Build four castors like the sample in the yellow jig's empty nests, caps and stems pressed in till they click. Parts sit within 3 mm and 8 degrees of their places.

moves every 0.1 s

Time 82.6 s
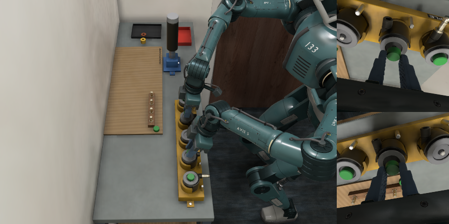C549 R517736458487599500502500400023e557666524 L519737413467594498502498400022e591669364

hold
hold
R500501500500500501500 L499502500
R500504500 L498504500
R500507500499500501500 L498508500
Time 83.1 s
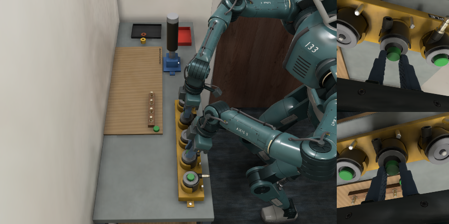C549 R517737458486599500501500400023e557666524 L519738413467594498501499400022e590669364

R501509500 L499509500
R501506500 L500507500
R500503500
hold
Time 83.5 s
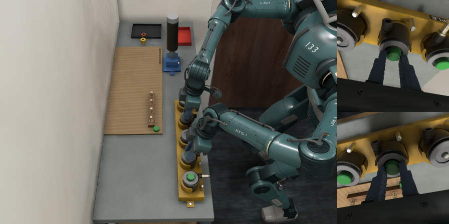C549 R518739458485599499501499400023e557667524 L518740413466594498502498400022e590670364

hold
R500501500500500500510 L500501500499500500510
R500501500500500500509 L500501500499500500509
L500501501500500500500
